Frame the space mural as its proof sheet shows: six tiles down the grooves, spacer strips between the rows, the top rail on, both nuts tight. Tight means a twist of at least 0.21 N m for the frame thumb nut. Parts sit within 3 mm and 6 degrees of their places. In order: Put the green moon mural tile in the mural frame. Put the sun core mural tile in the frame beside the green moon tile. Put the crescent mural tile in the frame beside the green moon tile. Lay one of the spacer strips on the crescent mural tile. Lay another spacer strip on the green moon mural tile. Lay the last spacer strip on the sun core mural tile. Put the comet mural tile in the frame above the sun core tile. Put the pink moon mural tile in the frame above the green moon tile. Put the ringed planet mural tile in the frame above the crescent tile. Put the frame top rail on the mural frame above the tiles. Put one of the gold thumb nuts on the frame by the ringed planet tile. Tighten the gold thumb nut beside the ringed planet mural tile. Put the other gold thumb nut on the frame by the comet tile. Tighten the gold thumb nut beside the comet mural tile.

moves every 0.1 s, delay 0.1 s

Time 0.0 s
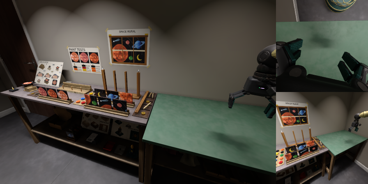C525 R624570349500600500418500558112e615476233 E535525

hold
R500498500
R500494500e500495500
R500489500e500489500
R499484500e500483501
R499480500e500480500
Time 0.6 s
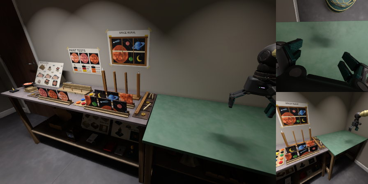C525 R624570349500600500418500558112e615476233 E535525

R500476500e499478499
R500475500e499479499
R499478500e500480500
R499480500e500480500
R500480500e500480500
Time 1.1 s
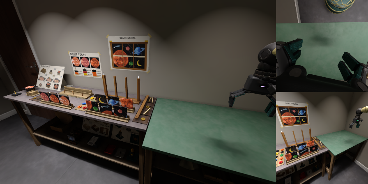C525 R624568349500600500418500558112e615476233 E535525

R500479500e500480500
R500480500e500480500
R499480500e500480500
R499481500e500480500
R500479500e500480500
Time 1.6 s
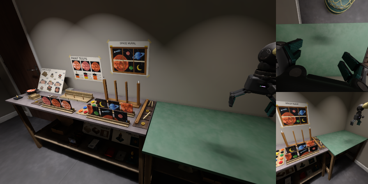C525 R624568349500600500418500558112e615476233 E535525

R500480500e500480500
R500480500e500480500
R499481500e500480500
R499481500e500480500
R500480500e500480500
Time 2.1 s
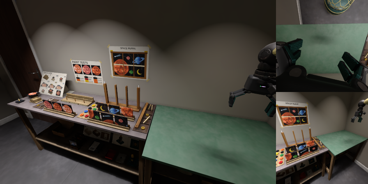C525 R624568349500600500418500558112e615477233 E535525

R500480500e500480500
R500480500e500480500
R499479500e500480500
R499481500e500480500
R500485500e501481502
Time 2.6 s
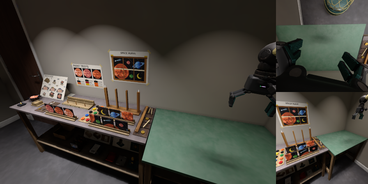C525 R624568348500600500418500558112e615476233 E535525

R500491500e502487502
hold
hold
hold
hold
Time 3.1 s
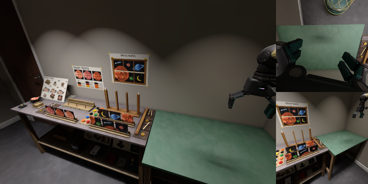C525 R624570348500600500418500558112e615476233 E535525

hold
hold
B500500505
B500500513
R499499501 B500500521
R498499502 B500500530
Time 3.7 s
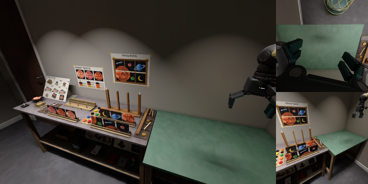C525 R624570349499600500418500558112e615476235 E535525

B500500539
R499500501 B500500547
R499500501 B500500554
B500500560
B500500566
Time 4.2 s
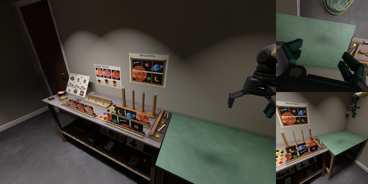C525 R624570349499600500418500558112e615476234 E535525

B500500571
R498500501 B500500575
B500500578
B500500580
B500500581
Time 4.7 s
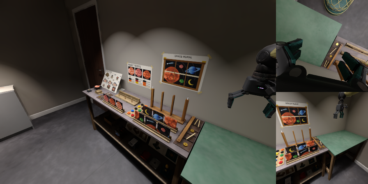C525 R624570349500600500418500558112e614476238 E535525

B500500580
B500500579
B500500579
B500500574
B500500571
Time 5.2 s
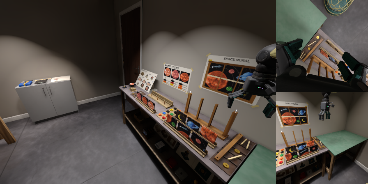C525 R624570349500600500418500558112e614476237 E535525

B500500565
R500499499 B500500560
B500500553
B500500546
B500500538
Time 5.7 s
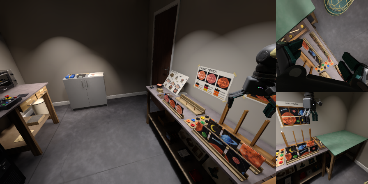C525 R624570349500600500418500558112e615476234 E535525

R501500499 B500500530
B500500521
B500500512
R501499498 B502500504
B510500500
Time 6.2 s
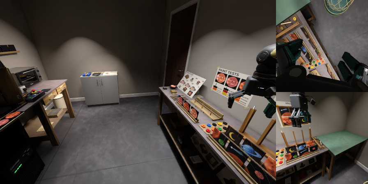C525 R624570349500600500418500558112e615476234 E535525

B522500500
B534500500
B544500500
B552500500
B558500500
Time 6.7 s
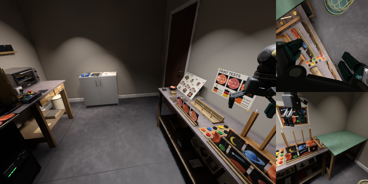C525 R624570348500600500418500558112e615476233 E535525

B559500501
B558500501
B552500501
B544500501
B534500500
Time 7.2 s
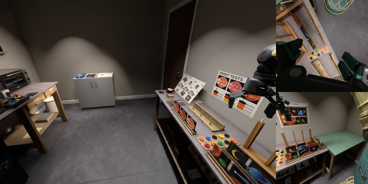C525 R624570348499600500418500558112e616476235 E535525

B522500500
hold
hold
hold
E492501
